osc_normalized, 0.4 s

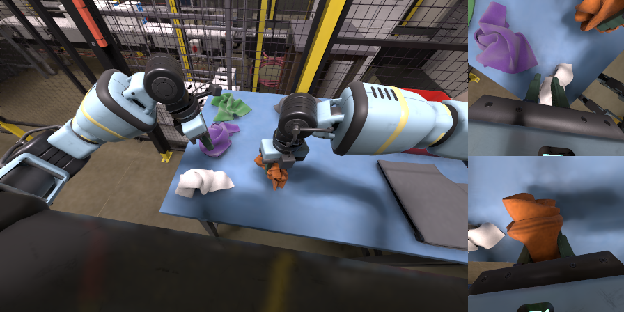R 449 -77 83, 0 1 -100, 24 -97 -1, 36. L 475 131 142, 9 -26 -96, -88 -47 4, 22. Base. Head 8 54. Camera 186 11 500, 57 9 -81, 15 -99 0

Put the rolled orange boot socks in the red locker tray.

[0.091, -0.136, 0.207, -0.009, -0.002, -0.355, 0.34, 0.000, 0.000, 0.000, 0.000, 0.000, 0.000, 0.60, 0.000, 0.000, 0.000, 0.000, 0.000]
